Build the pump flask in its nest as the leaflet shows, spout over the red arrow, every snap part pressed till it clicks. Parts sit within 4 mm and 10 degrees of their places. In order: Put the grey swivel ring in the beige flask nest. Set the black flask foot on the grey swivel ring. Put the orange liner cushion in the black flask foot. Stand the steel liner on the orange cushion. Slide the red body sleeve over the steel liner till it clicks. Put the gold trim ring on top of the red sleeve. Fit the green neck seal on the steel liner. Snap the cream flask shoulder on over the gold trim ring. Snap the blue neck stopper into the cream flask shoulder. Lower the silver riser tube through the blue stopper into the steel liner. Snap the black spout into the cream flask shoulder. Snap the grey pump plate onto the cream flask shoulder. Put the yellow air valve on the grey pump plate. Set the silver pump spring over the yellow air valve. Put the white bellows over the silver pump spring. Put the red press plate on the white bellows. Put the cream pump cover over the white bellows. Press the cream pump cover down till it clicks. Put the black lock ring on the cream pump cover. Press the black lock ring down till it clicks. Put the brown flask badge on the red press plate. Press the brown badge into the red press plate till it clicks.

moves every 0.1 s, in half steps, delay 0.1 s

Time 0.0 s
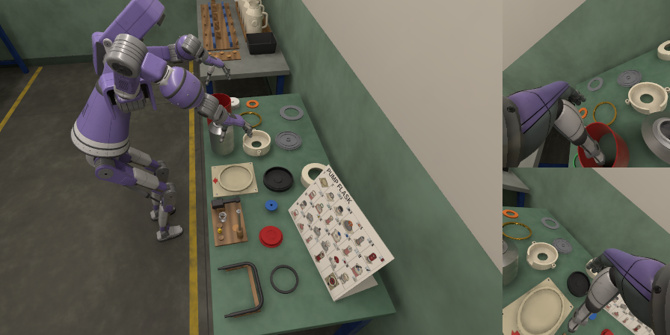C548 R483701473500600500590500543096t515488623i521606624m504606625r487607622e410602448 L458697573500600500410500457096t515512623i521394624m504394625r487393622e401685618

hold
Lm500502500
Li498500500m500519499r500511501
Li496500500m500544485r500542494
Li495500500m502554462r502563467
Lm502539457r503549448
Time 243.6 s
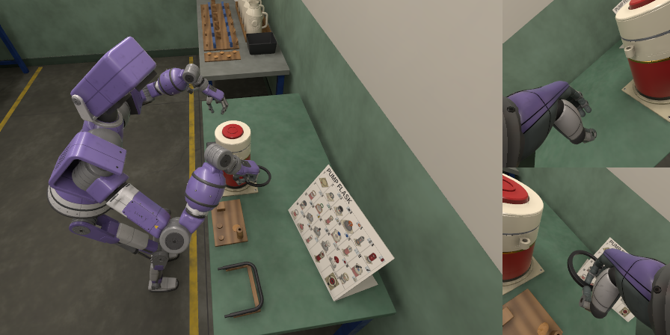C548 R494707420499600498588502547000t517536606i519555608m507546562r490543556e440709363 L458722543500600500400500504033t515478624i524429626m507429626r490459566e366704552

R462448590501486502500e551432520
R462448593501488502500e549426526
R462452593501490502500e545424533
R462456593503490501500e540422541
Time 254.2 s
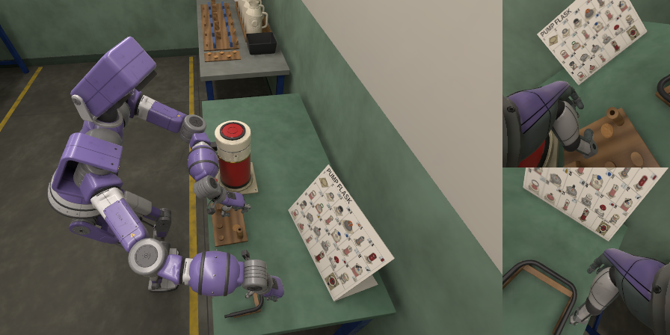C548 R509752331467594493592534520060t515496624i515597626m507544574r490540566e431686333 L484756410497600500404497472029t516483607i516423608m506456574r490460566e439697475

L499580498501486497500e466540465
L500552500
L498528501499498498500
hold
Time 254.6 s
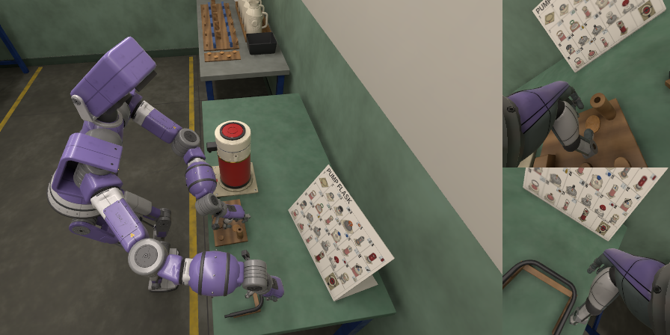C548 R509752331467594493592534520060t515496624i515597626m507544574r490540566e431686333 L484773409499600500408500461029t516483607i516423608m506456574r490460566e431706467

hold
hold
hold
L501502502
L501506502500498500500
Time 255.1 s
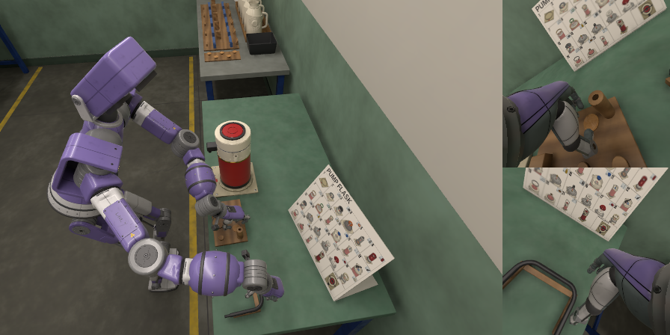C548 R509752331467594493592534520060t515496624i515597626m507544574r490540566e431686333 L484774409500600500408500461029t516483607i516423608m506456574r490460566e431707467

L500510500e490510492
L499512498e487514491
L500512500e490512495
L500512500
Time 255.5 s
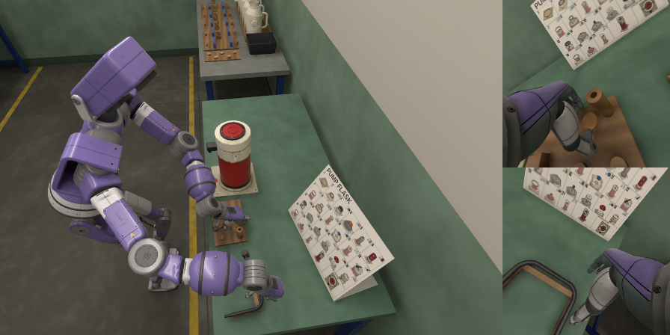C548 R509752331467594493592534520060t515496624i515597626m507544574r490540566e431686333 L484777409500600500408500460029t516483607i516423608m506456574r490460566e429709466

L500510500
L500510500
L500510500
L500512500
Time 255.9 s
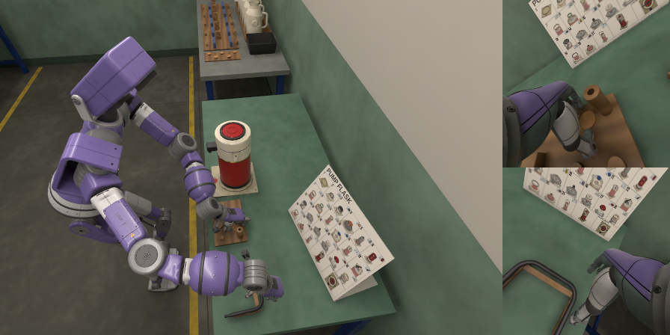C548 R509752331467594493592534520060t515496624i515597626m507544574r490540566e431686333 L484779409500600500408500460029t516483607i516423608m506456574r490460566e428710465

L500510500
L498500501
hold
L501500502
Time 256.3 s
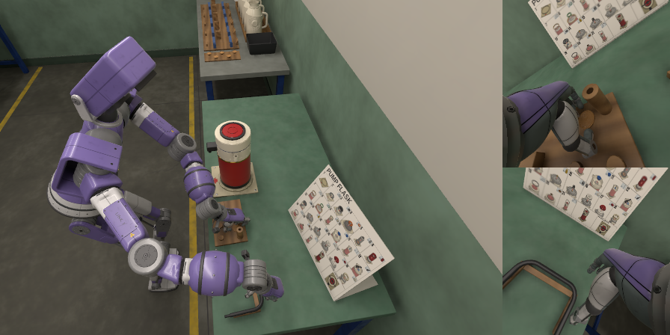C548 R509752331467594493592534520060t515496624i515597626m507544574r490540566e431686333 L484779409500600500408500460029t516483607i516423608m506456574r490460566e428710465

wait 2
Li500499500
Lt501496500i501504500
Lt501495500i501505500
L500500500501500502500
Lt500497500i500505500
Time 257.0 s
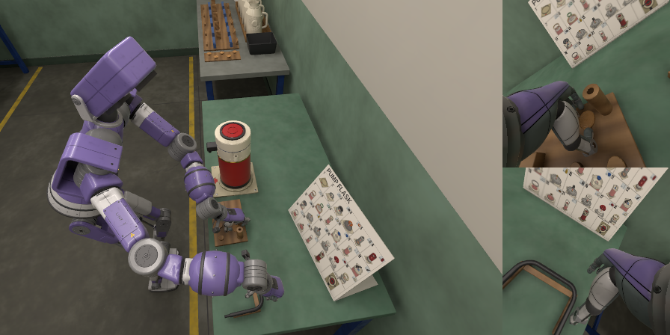C548 R509752331467594493592534520060t515496624i515597626m507544574r490540566e431686333 L484779409500600500408500460023t516480607i517427608m506456574r490460566e428710465

Lt500498500i500505500
Li500505500
Li500501500
L500502500t500499499i500501499m500500499r500500499
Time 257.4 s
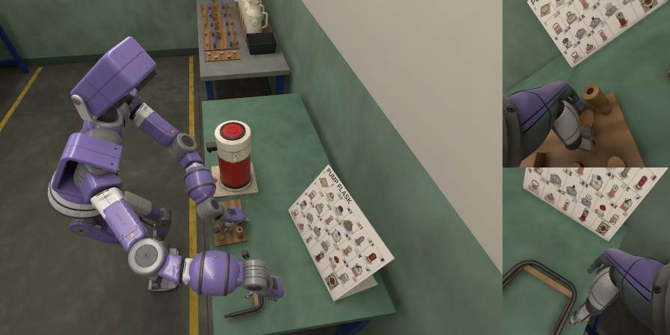C548 R509752331467594493592534520060t515496624i515597626m507544574r490540566e431686333 L484779409499600500408500460019t516478607i517431608m506456574r490460566e428710465

Lt500497499i500503499m500500497r500500497
hold
L500504500t501496499i501505499m500500497r500500497
L500504500m500500497r500500497
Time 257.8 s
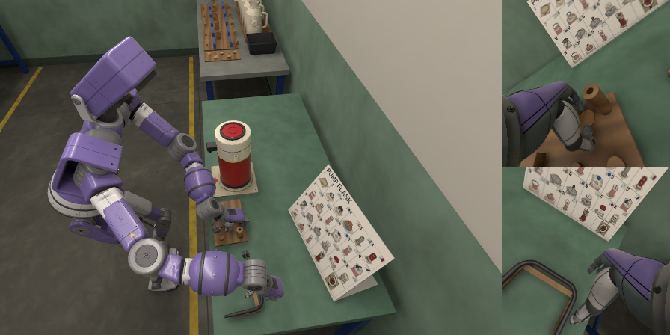C548 R509752331467594493592534520060t515496624i515597626m507544574r490540566e431686333 L484779409500600500408500460018t516477606i517431607m506456571r490460564e428710465

L500502500m500500497r500500497
Lm500500497r500500497
hold
Lt500497499m500500497r500499498
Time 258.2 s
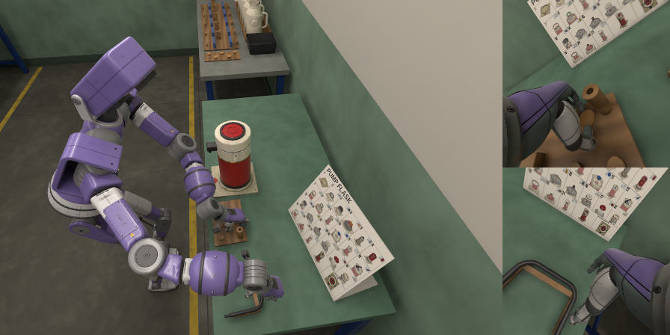C548 R509752331467594493592534520060t515496624i515597626m507544574r490540566e431686333 L484779409500600500408500460018t517477607i517431608m506456567r490460559e428710464

hold
hold
L500482500m500499499r500499499
L498458501500502500500
L501432502500506500500
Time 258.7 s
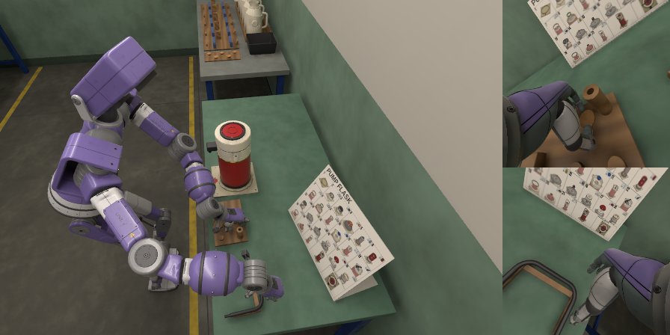C548 R509752331467594493592534520060t515496624i515597626m507544574r490540566e431686333 L484778409499600500408500460018t517477607i517432608m506456565r490458558e428710465

L502414503500510500500
L500400504500514500500e534464538
L500394504500514500500e536454534
L502390503501514502500e540438529
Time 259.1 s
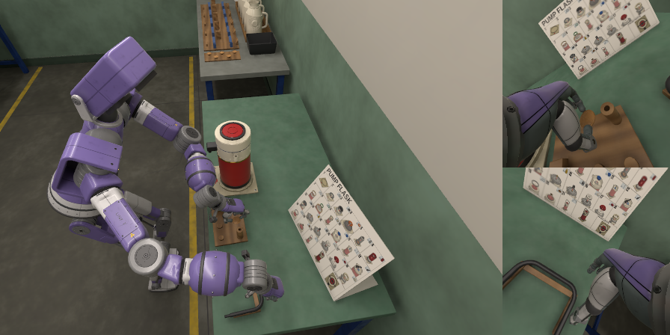C548 R509752331467594493592534520060t515496624i515597626m507544574r490540566e431686333 L484760410500600500406500467018t517477607i517432608m506455565r490458558e434705473

L503390505501516502500e544422529
L501390509501516502500e541414531
L503390512501516502500e535406532
L504388514501516502500e529396531
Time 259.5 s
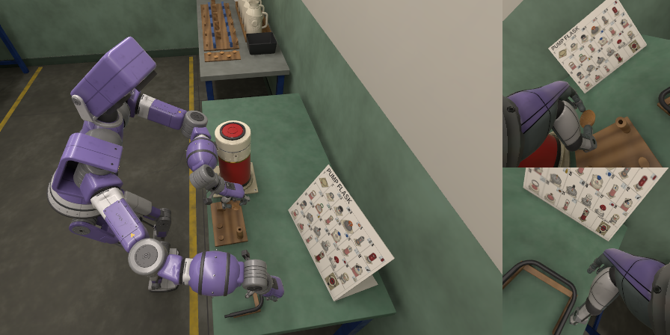C548 R509752331467594493592534520060t515496624i515597626m507544574r490540566e431686333 L484736411500600500402500478018t517477607i517432608m506455565r490458558e442689480

L505392518501514502500e521392534
L504394521500514500500e513404535
L506394525500516500500e505424537
L507396533501516502500e499442543
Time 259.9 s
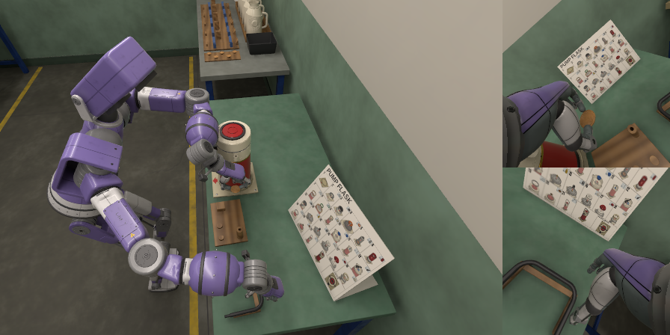C548 R509752331467594493592534520060t515496624i515597626m507544574r490540566e431686333 L485712415501600500401501489018t517477607i517432608m506455565r490458558e447667487

L507400541501514502500e496452543
L508402550500516500500e492452550
L509410558500516500500e487454558
L511420573500516500500
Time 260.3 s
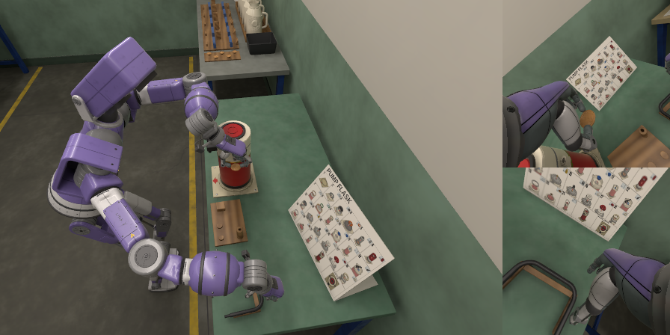C548 R509752331467594493592534520060t515496624i515597626m507544574r490540566e431686333 L486688425501600500400501503018t517477607i517432608m506455565r490458558e445653501

L510436586501516502500
L507458597501516502500
L503480602500516500500
L498500605498516501500
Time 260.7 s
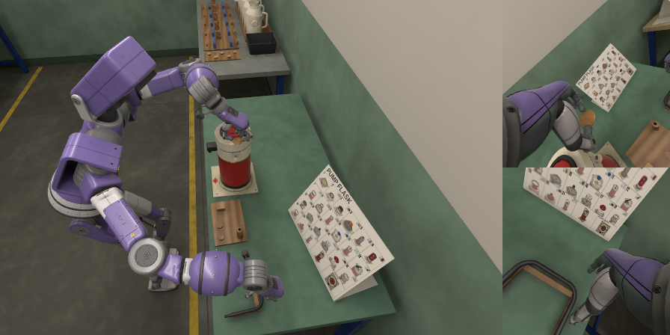C548 R509752331467594493592534520060t515496624i515597626m507544574r490540566e431686333 L488677442500600501401500514018t517477607i517432608m506455565r490458558e441651514

L492518607499516503500
L486532601501516502500
L481544597500516500500
L476558586500516500500
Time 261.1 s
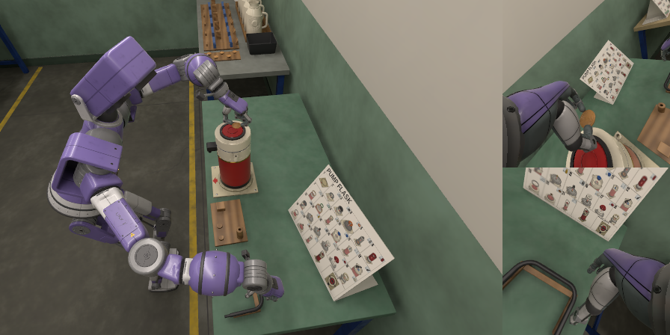C548 R509752331467594493592534520060t515496624i515597626m507544574r490540566e431686333 L486679465500600500403500526018t517477607i517432608m506455565r490458558e430658534

L474568571501514502500
L480564543501512502500
L490556518
L498532504500502500500
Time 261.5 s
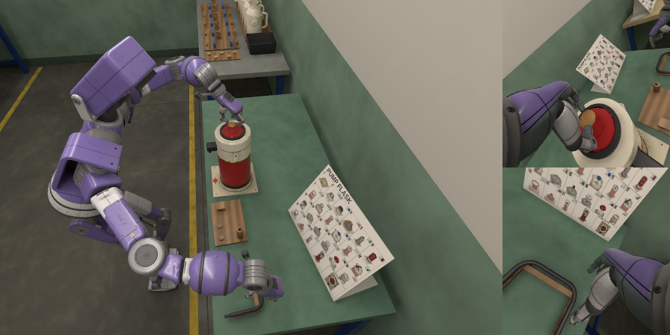C548 R509752331467594493592534520060t515496624i515597626m507544574r490540566e431686333 L480693480500600500407500536018t517477607i517432608m506455565r490458558e417667547

hold
hold
hold
hold
L502502499502500499500
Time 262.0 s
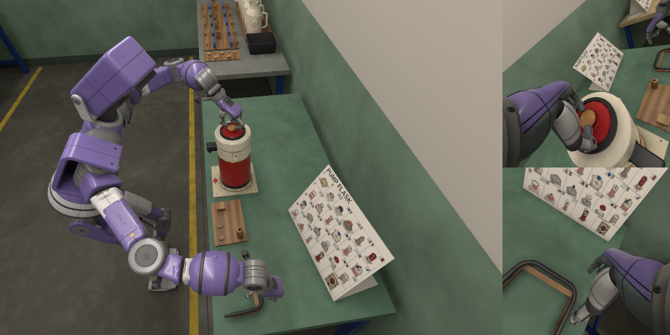C548 R509752331467594493592534520060t515496624i515597626m507544574r490540566e431686333 L480697480500600500407500537018t517477607i517432608m506455565r490458558e415669548

L502502499507500496500
L502504499508500495500
L502506499507500496500
L502506499
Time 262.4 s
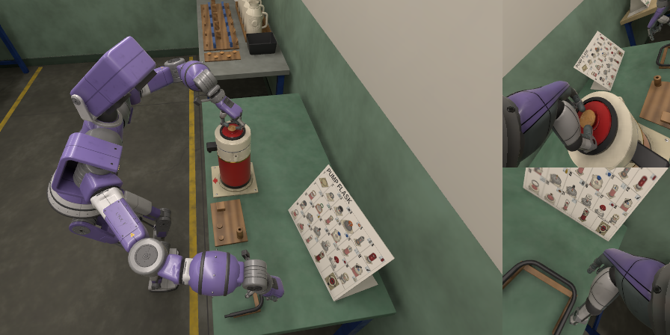C548 R509752331467594493592534520060t515496624i515597626m507544574r490540566e431686333 L481697480503600505407501537018t517477607i517432608m506455565r490458557e416669548

L502508499
L500506500
hold
L500500500
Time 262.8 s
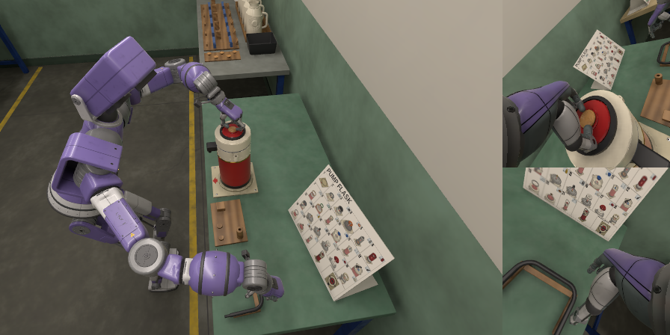C548 R509752331467594493592534520060t515496624i515597626m507544574r490540566e431686333 L481699480503600506407501537018t517477607i517432608m506455565r490458558e416670548

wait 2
Lt500498499i500502499
Lt499500500i500501500
Lt500501500i500499500
Lt500502500i500498500
Lt500503500i500496500
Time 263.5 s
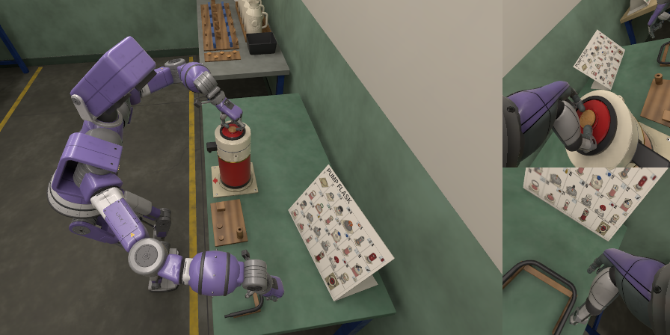C548 R509752331467594493592534520060t515496624i515597626m507544574r490540566e431686333 L481699480503600506407501537018t516477607i517432608m506455565r490458558e416670548

Lt499506500i499493500m500501505r500501504
Lm500500506r500501505
Lt500503500m500500506r500501506
Lm500500505r500501505
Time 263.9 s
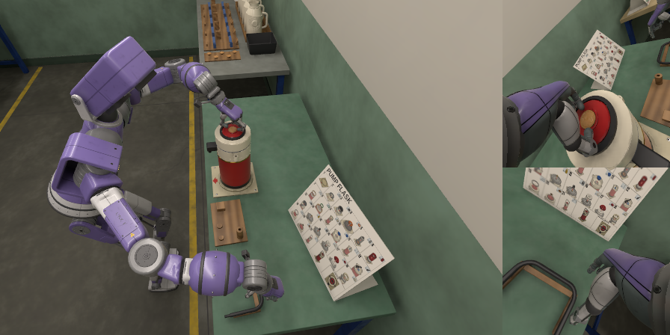C548 R509752331467594493592534520060t515496624i515597626m507544574r490540566e431686333 L481699480503600506407501537027t516482607i516425608m506456569r490459561e416670548

hold
hold
Lm500500501
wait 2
L515498493
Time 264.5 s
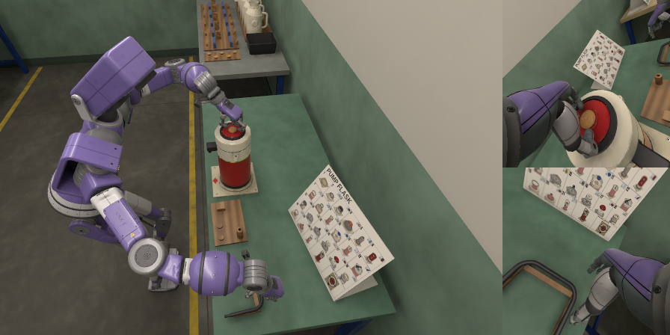C548 R509752331467594493592534520060t515496624i515597626m507544574r490540566e431686333 L481699480503600506407501537028t516483607i516424608m506456574r490460566e416670548

L527496487
L533498484
L529502486
L516508492
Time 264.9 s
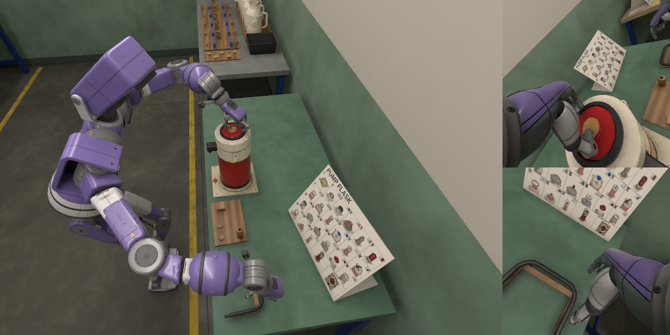C548 R509752331467594493592534520060t515496624i515597626m507544574r490540566e431686333 L486698477503600506407501537028t516483607i516424608m506456574r490460566e421670544

L503510498
L501510502t500499500
hold
hold
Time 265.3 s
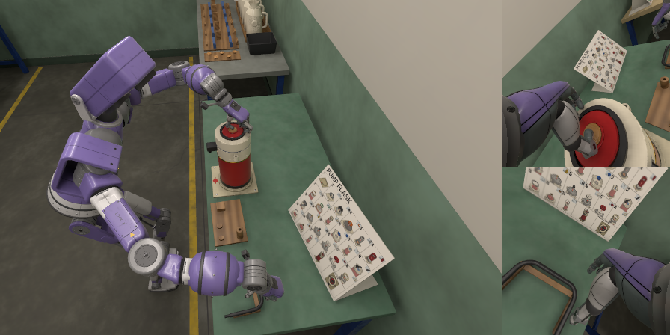C548 R509752331467594493592534520060t515496624i515597626m507544574r490540566e431686333 L488699477503600506407501537027t516482607i516424608m506456574r490460566e422670543

L500508500
hold
Rt500499500i501502500m499499504
Rt500497500i504504500m499502521 Lt501501500
Rt500494499i506506499m498523541
Rt500493499i507506499m500555544
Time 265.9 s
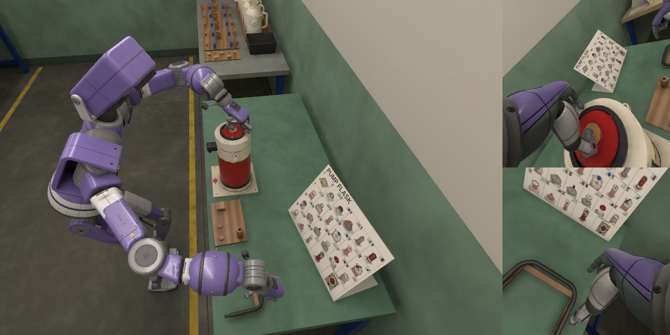C548 R509752331467594493592534520062t515495624i517600626m506543582r490540566e431686333 L488699477503600506407501537027t516482606i516424608m506456574r490460566e422670543

Rm501552527
Rm502535508 Lt501501500
Rm501516500
hold
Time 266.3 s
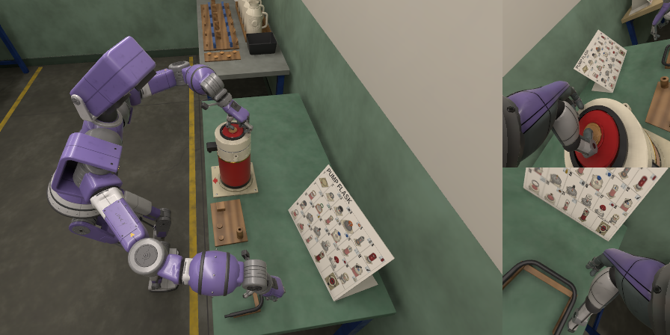C548 R509752331467594493592534520096t515488623i524606624m506600626r490540566e431686333 L488699477503600506407501537027t516482606i516424608m506456574r490460566e422670543

Rt500506501i500496501m500500499 L500506500
R499506513t500512501i500490501m500492499 L500492500
R497512528t500515501i500486501m500489500 L500472500499502498500
R496520545t500513500i500488500m500488500 L498456501496508490500
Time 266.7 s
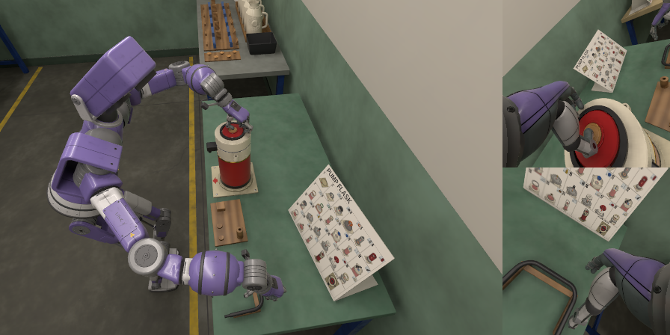C548 R509752332467594493592534520092t515494624i524600625m506601625r490540566e430686333 L488698477503600506407501537028t516483606i516424608m506456574r490460566e422670543

R495528563t500513500i500489500m500488500 L495452503492516484500e478486521
R493538564t500514500i500489500m500488500 L494454506490522480500
R494546554t500514500i500489500m500488500 L496452505487524480500
R497546533t500511500i500489500m500488500 L496452505487526480500
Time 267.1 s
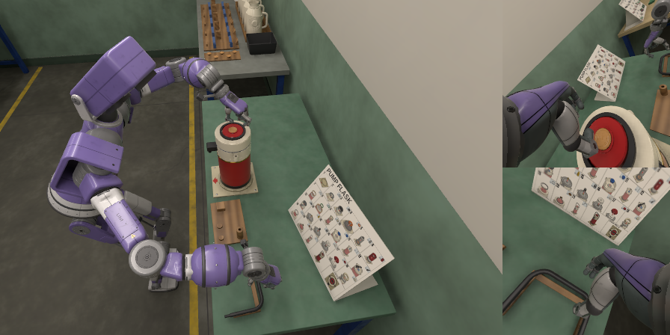C548 R507758344467594493592534520058t515512624i524584626m506586625r490540566e429689334 L487688477514599500412512547028t517483606i516424608m506456574r490460566e418668547

R499538510t500509500i500488500m500488500 L496452505484526479500
R499524503500500500500t500498500i500499500m500498500 L496452505483526480500
Rt500504499i500497499m500498499r500500499 L497452507483526480500
Rt500502500i500496500m500496500r500499500 L496444509481526481500
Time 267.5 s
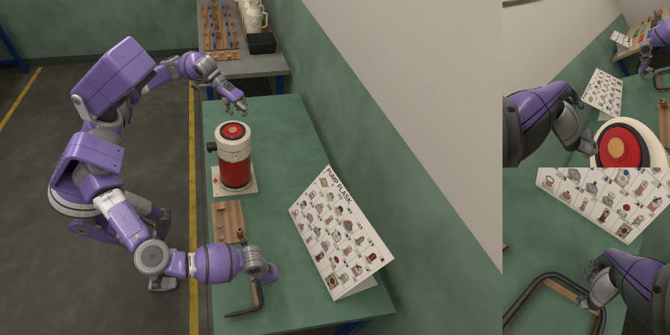C548 R507766348466594493592534520035t515522624i524572626m506572625r490540566e430693336 L487678478528595486426531560028t517483606i516424608m506456574r490460566e411668551

Ri500495500r500500501 L495440510482526483500
Rt500502500i500497500m500496500r500500501 L493436511479526482500
Rt500504499i500498499r500500499 L494436513479526485500
Rt499500500i500499500r500500499 L493432519479524485500
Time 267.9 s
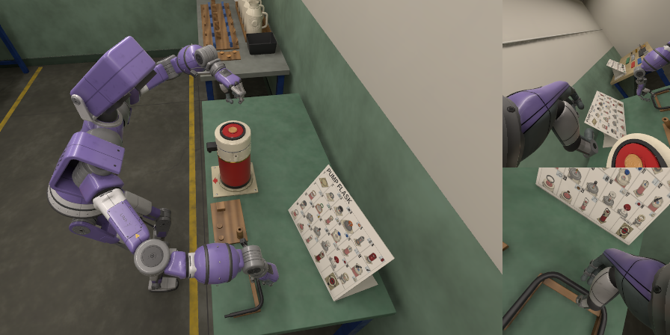C548 R507766348467594493592534520028t515525624i524568625m506568625r490540566e430693336 L486663479536586464447551568028t517483606i516424608m506456574r490460566e407670554

Rt500501500i500499500m500499500 L489424524477524486500e500502500
Rt500505499i500497500m500497499r500500499 L483420532478524488500e502500499
Rt500500501i500501500m500499500r500500501 L476420541478524488500e503502498
Ri500501500r500500501 L466438559477522491500e487510506
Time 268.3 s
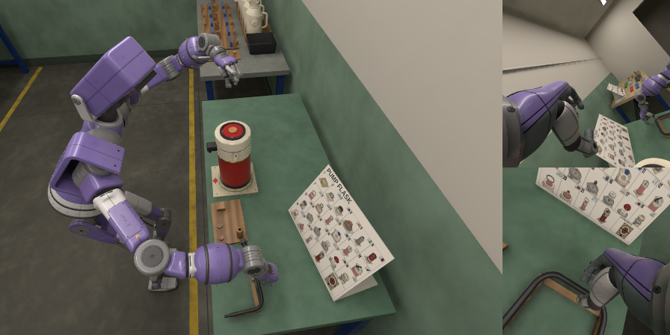C548 R507766348467594493592534520024t515527624i524566625m506567625r490540565e430693336 L483647484537576446464565567028t517483606i516424608m506456574r490460566e407671554

Rt500498501m500501501 L457462577480518494500e469516515
L454496584485512495500e452520521
L452528585488508496500e438526525
L456554580e431532522
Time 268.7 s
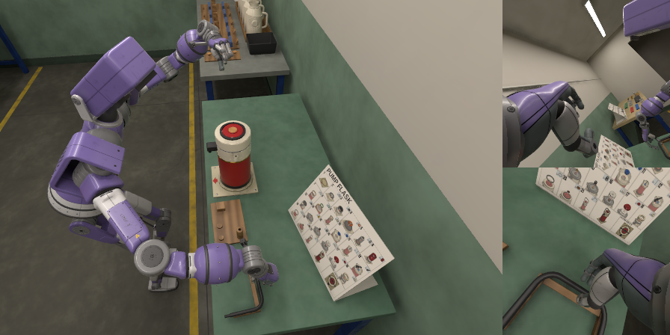C548 R507766348467594493592534520026t515526625i524567625m506567625r490540566e430693336 L474638498534564431477577560028t517483606i516424608m506456574r490460566e400673557

L460568575497502502500e439542513
L462574567499496503500e444548505
L466582562505492504500e445554499
L466586559510486508500e443550496
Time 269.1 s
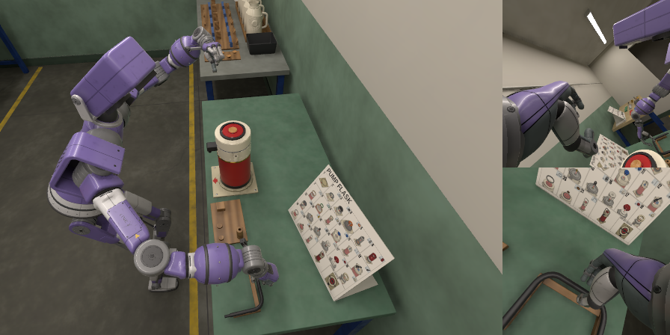C548 R507766348467594493592534520025t515527625i524567625m506567626r490540566e430693336 L465651515535560428478580556028t517483606i516424608m506456574r490460566e386682560

L467586556512482511500e434538497
L468586554515478512500
L470584550517476513500
L475578542519474514500
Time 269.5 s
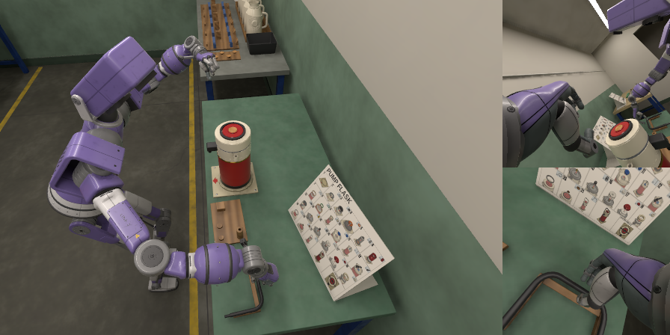C548 R507766348467594493592534520025t515527625i524567625m506567626r490540566e430693336 L457671529542568440464573558028t517483606i516424608m506456574r490460566e368693558

L478574540520472516500
L480568536518472517500
L481562533516472518500
L483558530516472518500
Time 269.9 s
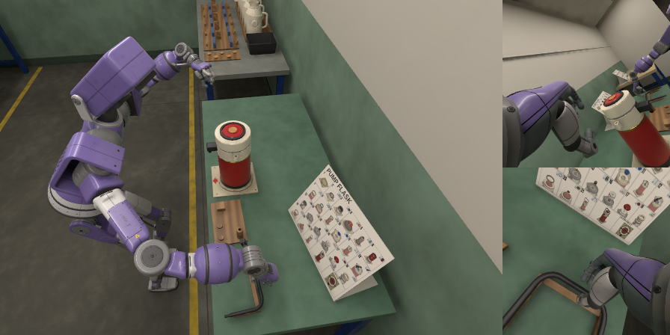C548 R507766348467594493592534520025t515527625i524567625m506567626r490540566e430693336 L453685537544579456446562557028t517483606i516424608m506456574r490460566e360698555

L486554526516472518500
L487550525515472519500
L489548524513472520500
L491546523513472520500
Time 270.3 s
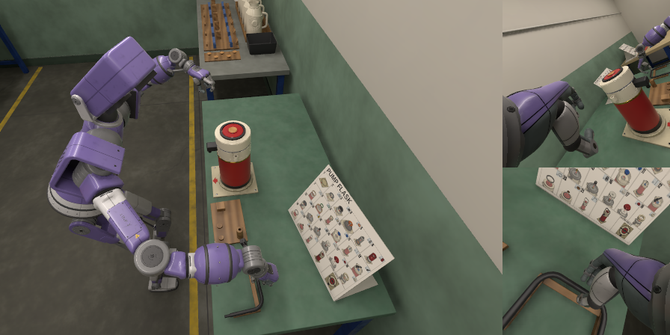C548 R507766348467594493592534520025t515527625i524567625m506567626r490540566e430693336 L449698544539588475427547550028t517483606i516424608m506456574r490460566e352700553

L490546521511472521500
L491544520509472522500
L493542519509472522500
L493540519508474523500e488478508
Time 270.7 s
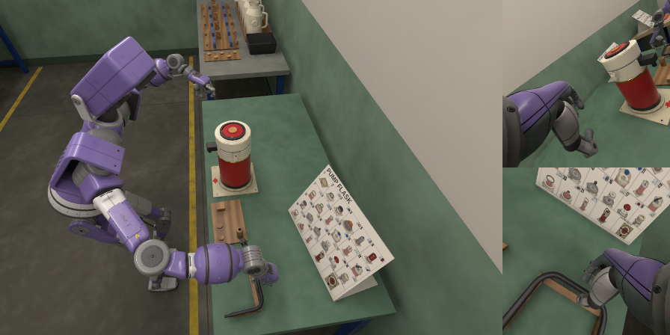C548 R507766348467594493592534520025t515527625i524567625m506567626r490540566e430693336 L446708550528595489411530535028t517483606i516424608m506456574r490460566e347699552

L493540519507472522500e492476510
L495540518505472523500
L496538517505474523500
L498530515503478519500
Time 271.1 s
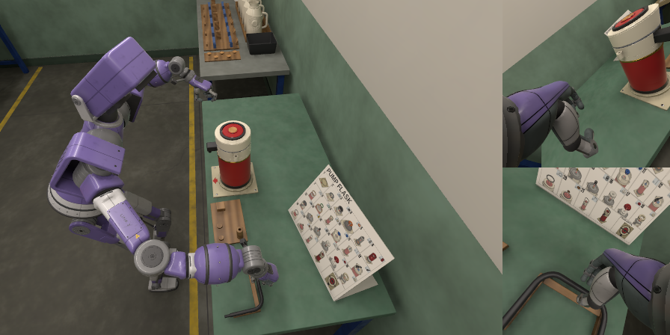C548 R507766348466594493592534520025t515527625i524567625m506567626r490540566e430693336 L444717554512599498402512517028t517483606i516424608m506456574r490460566e345694554

L498524511502482515500
L497514507501490509500
hold
hold
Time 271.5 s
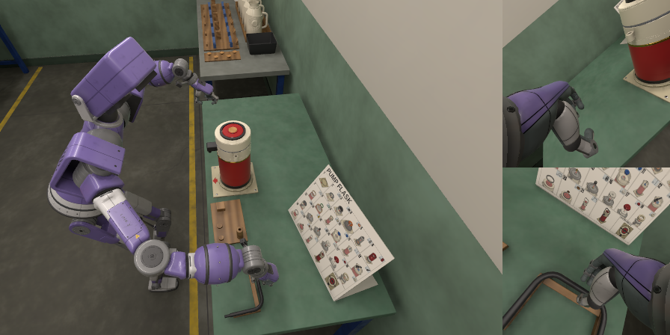C548 R507766348467594493592534520025t515527625i524567625m506567626r490540566e430693336 L443723557501600500400501504028t517483606i516424608m506456574r490460566e347691556

hold
R502516499
R502530499
R500536500
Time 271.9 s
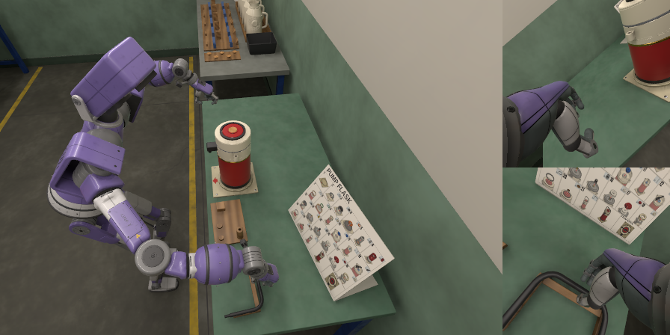C548 R507769348466594493592534520025t515527625i524567625m506567626r490540566e430694337 L443723557501600500400501504028t517483606i516424608m506456574r490460566e347691556

R500534500
R500522500
hold
hold
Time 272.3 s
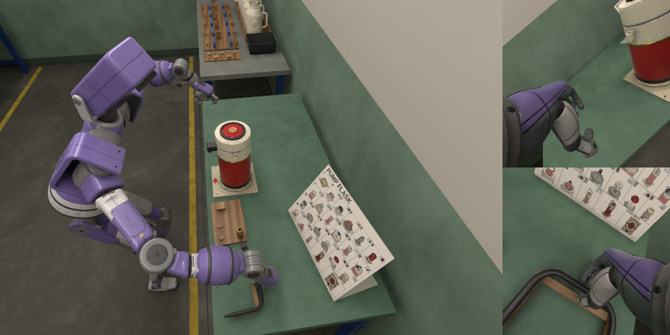C548 R507774348466594493592534520025t515527625i524567625m506567626r490540566e431697340 L443723557501600500400501504028t517483606i516424608m506456574r490460566e347691556

Rt500504500i500498501m500497500
Rt500506500i500496501m500495500
Rt500506500i500495500m500494500
Rt500506500i500493500m500494500
Rt500505500i500493500m500494500
